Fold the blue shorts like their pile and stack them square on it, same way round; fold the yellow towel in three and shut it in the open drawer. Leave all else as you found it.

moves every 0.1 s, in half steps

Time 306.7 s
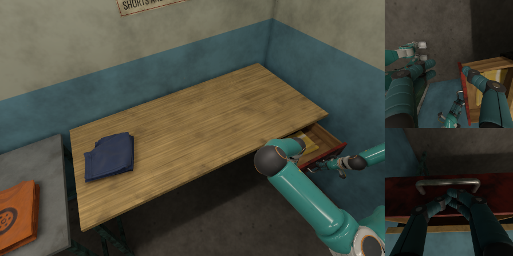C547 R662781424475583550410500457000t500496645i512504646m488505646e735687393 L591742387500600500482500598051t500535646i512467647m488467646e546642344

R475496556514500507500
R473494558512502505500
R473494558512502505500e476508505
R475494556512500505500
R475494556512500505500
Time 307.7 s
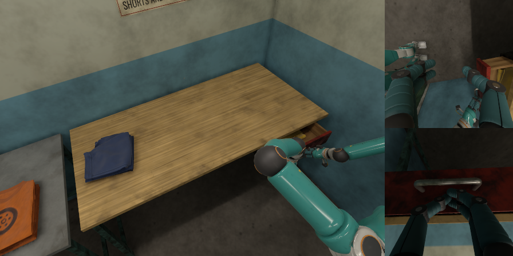C547 R649781450469569565410500457000t500496645i512504646m488504646e725696394 L591742387500600500482500598051t500535646i512467647m488467646e546642344

R478494551511500504500m500499500
R478494548511502504500
R480494547510502505500
R481494545510500505500e475512498
R481494543510500505500e473510500
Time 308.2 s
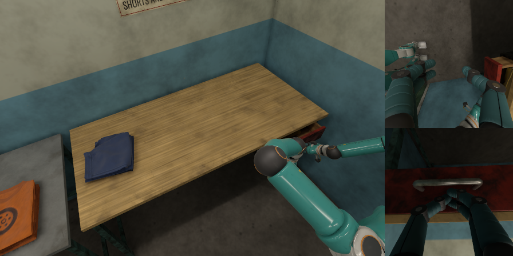C547 R645781459467564570410500457000t500496645i512504646m488504646e719700393 L591742387500600500482500598051t500535646i512467647m488467646e546642344

R483494541508500503500e475512498
R483496539507500502500
R485494537507500502500t500501499
R486494533507500505500
R491494523
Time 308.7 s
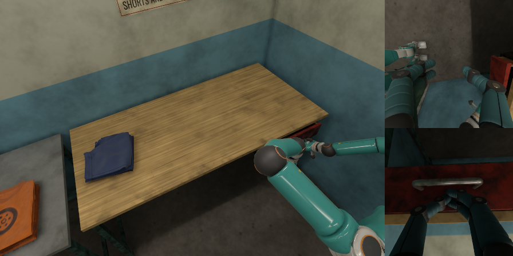C547 R641781468464558573410500456000t500496644i512504646m488503645e713704393 L591742387500600500482500598051t500535646i512467647m488467646e546642344

R496494514503502500500m500501500
hold
R499494508
R498494510
R496494517m500500501
R493494525
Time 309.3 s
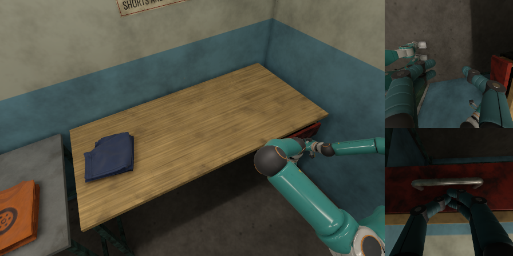C547 R640781469465558573410500457000t500496644i512504646m488504645e712705392 L591742387500600500482500598051t500535646i512467647m488467646e546642344

R488494529
R488494529
R491494526m500501501
R491494523
R493494522
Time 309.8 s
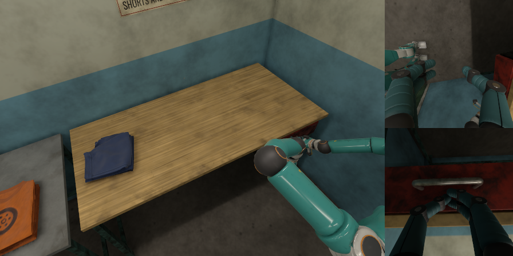C547 R638781474465558574410500457000t500496644i512504646m488504645e707706392 L591742387500600500482500598051t500535646i512467647m488467646e546642344

R493494519
R494494518
R496494520
hold
hold
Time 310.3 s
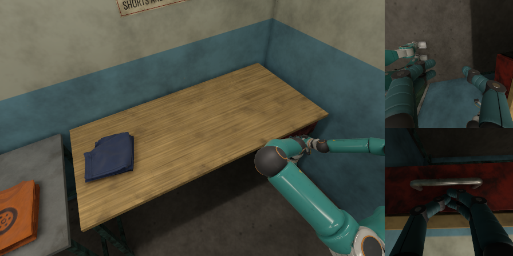C547 R637781475464558573410500457000t500495644i512504646m488502643e704707391 L591742387500600500482500598051t500535646i512467647m488467646e546642344

R499492520t500501500
R498492523m500503503
R495492525
R497492527t500501499m500504503
hold
R500490527
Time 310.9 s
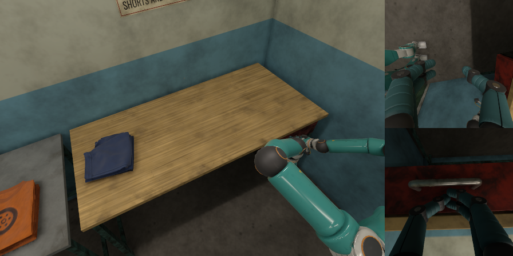C547 R636782475464558573410500456000t500495644i512504646m488500641e703707391 L591742387500600500482500598051t500535646i512467647m488467646e546642344

hold
hold
R505482514t500497500i500502500m500509505
R511472504502502499500t500482502i500516502m500523507
R514468488499502498500t500466502i500526502m500532506
R513470473t500465501i500530501m500534504
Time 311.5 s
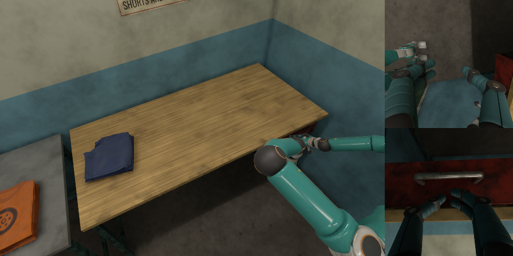C547 R638777474465558574410500457019t500479646i512515647m488516647e708703393 L590742387500600500482500598051t500535646i512467647m488467646e546642344

R517472461497500497500i500522500m500526500
R521468460497500497500t500490499i500516499m500515499e542456511
R520466459495500497500e535450509
R519468455489500496500e532448506
R519468452488500495500m500501500e530446503
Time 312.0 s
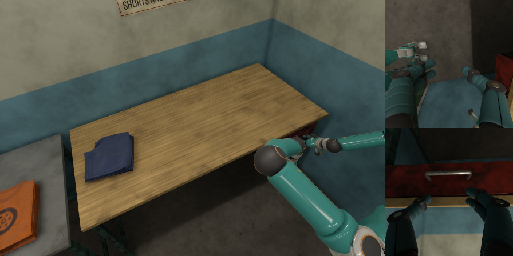C547 R643770464467562571410501457067t500457646i512539647m488542647e719691395 L590743387500600500482500598051t500535646i512467647m488467646e546642344

R520468450488500495500
R519466452488500495500m500499500
R519466452486500493500t500501500
R519468452486500493500
R517468453489500494500
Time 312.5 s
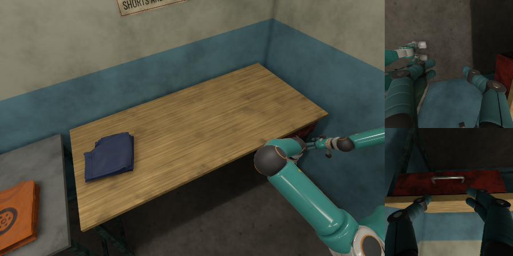C547 R649761448471572563410500457067t500457646i512541647m488542647e726678395 L590743387500600500482500598051t500535646i512467647m488467646e546642344

R516470454489500494500
R516470457488502495500
R516472460489502496500
R514476464490500495500e510462494
R512478468490500495500e508464493
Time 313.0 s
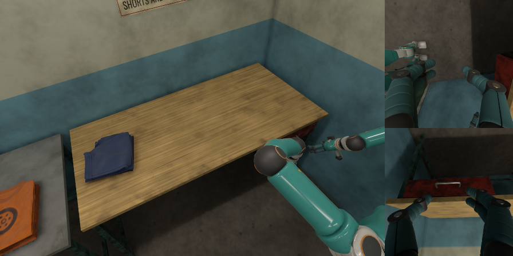C547 R653754437474579556409500458066t500458646i512541647m488541647e730667393 L590743387500600500482500598051t500535646i512467647m488467646e546642344

R510480472492500497500e508472493
R507488483
hold
hold
R498498501
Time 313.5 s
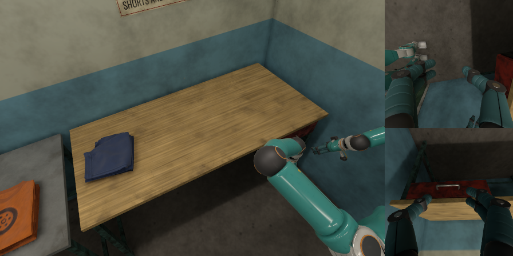C547 R655751433476582552410501457066t500458646i512541647m488541647e731664392 L590743387500600500482500598051t500535646i512467647m488467646e546642344

hold
hold
hold
hold
hold
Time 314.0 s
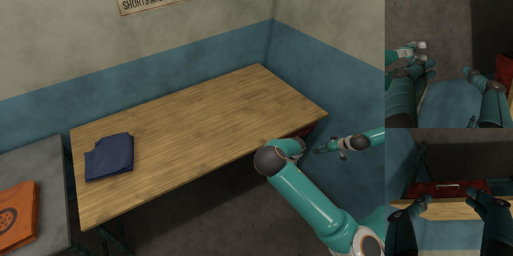C547 R655751433476582552410501457066t500458646i512541647m488541647e731664392 L590742387500600500482500598051t500535646i512467647m488467646e546642344

hold
hold
hold
hold
hold
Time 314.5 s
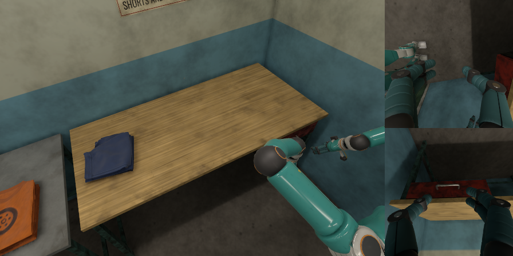C547 R655751433476582552410500457066t500458646i512541647m488541647e731664392 L590742387500600500482500598051t500535646i512467647m488467646e546642344

done
